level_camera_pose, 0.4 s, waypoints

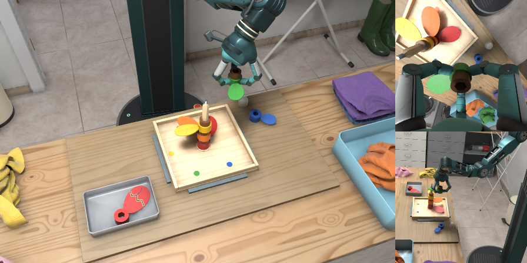R 124 729 762, 0 100 0, 86 0 52, 31, tips 0 -25 136, 20 12 136, -20 12 136. Camera 966, 2 78 62, 100 -3 0
R531682441500600500586500552031t500500500i500500500m500500500

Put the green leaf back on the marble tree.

R515675426500600501593500537016t500503498i495495496m506495496
